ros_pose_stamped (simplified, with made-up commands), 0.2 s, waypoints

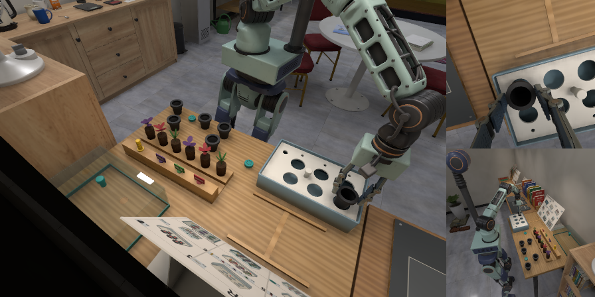R 318 565 121, 0 0 -100, 14 -99 0, 57. Camera 812 505 644, -53 -43 -73, -65 76 3
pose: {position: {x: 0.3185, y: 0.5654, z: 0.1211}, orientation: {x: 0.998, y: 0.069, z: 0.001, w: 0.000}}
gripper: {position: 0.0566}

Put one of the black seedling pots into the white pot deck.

pose: {position: {x: 0.3185, y: 0.5653, z: 0.0951}, orientation: {x: 0.997, y: 0.073, z: 0.001, w: -0.001}}
gripper: {position: 0.0435}
